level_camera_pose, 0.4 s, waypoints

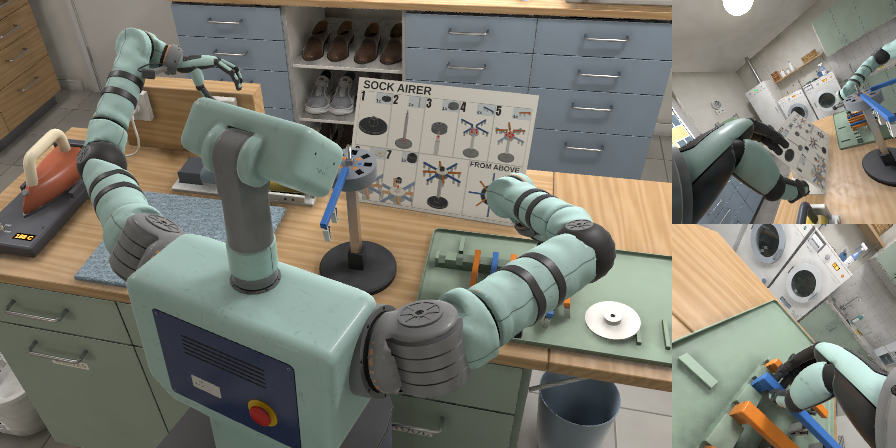R 379 942 975, 1 100 0, 96 -1 -27, 8, tips 13 29 104, 20 50 105, 5 50 105. L -283 664 1266, 49 84 -23, -87 43 -25, 48, tips 13 -9 104, 18 -70 105, 3 -70 105. Base. Camera 1879, -4 64 77, 100 7 0
R595736494501600500596499473008t500500500i500500500m500500500 L429666566549584477413543475048t500500500i500500500m500500500 B500500500

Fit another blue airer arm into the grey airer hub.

R595727494500600500596500473000t503526487i498485495m499486493 L429666567549584477413543475048
